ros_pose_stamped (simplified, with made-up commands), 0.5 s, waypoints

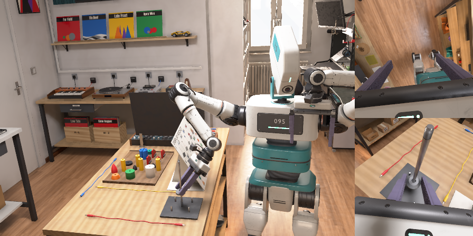R 430 -394 99, 44 -51 -74, -76 -65 0, 42. L 345 143 352, 0 0 -100, 0 -100 0, 128. Base. Camera 1690 181 890, -87 -39 -31, -39 92 -7
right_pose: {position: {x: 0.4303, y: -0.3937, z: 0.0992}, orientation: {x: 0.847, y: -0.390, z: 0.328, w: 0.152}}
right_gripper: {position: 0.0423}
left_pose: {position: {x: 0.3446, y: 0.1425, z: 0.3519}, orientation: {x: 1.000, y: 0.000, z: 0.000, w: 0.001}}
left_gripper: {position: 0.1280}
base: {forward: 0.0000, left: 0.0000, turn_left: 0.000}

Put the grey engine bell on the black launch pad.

right_pose: {position: {x: 0.4306, y: -0.3938, z: 0.0407}, orientation: {x: 0.848, y: -0.390, z: 0.327, w: 0.149}}
right_gripper: {position: 0.0323}
left_pose: {position: {x: 0.3447, y: 0.1423, z: 0.3518}, orientation: {x: 1.000, y: 0.000, z: 0.000, w: 0.001}}
base: {forward: 0.0000, left: -0.0001, turn_left: 0.000}
